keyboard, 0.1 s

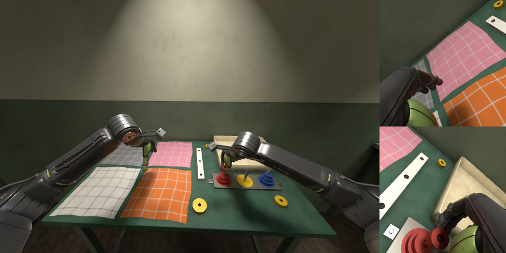R 164 418 436, -1 100 0, 4 0 100, 25, tips 15 25 124, 24 65 125, 6 65 125, -10 43 56, -22 42 51. L -170 358 427, 0 100 0, -4 0 -100, 96, tips 15 12 123, 21 -106 124, 4 -106 125, -13 -107 122, -28 -104 102. Base. Camera 1310, 0 44 90, 100 0 0

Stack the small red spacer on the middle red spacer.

R> f3 x15
